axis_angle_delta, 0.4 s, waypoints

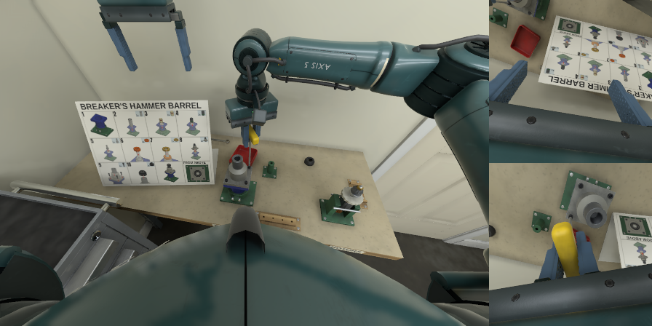R 446 -14 235, 0 0 -100, -35 94 0, 17. L 499 185 407, 0 0 -100, 0 100 0, 110. Base. Head 0 50. Camera 106 0 544, 64 0 -77, 0 -100 0

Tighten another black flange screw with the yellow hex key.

right position: 0.0 0.2 -0.9; rotation: 0.00 0.00 -1.00 24.1; gripper: 0.0
head: -0.1 -0.1
